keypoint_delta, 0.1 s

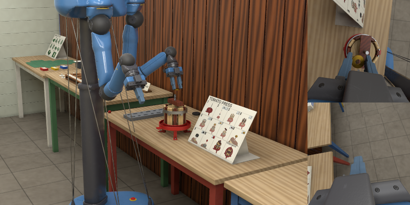R -58 529 2111, 32 75 -58, -88 0 -48, 0. L 142 619 2802, 17 91 -38, -91 0 -41, 33. Base. Camera 1673, 0 25 97, 100 0 0

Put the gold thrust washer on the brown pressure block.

R500500500 L490494471514501505493501502 B500500500
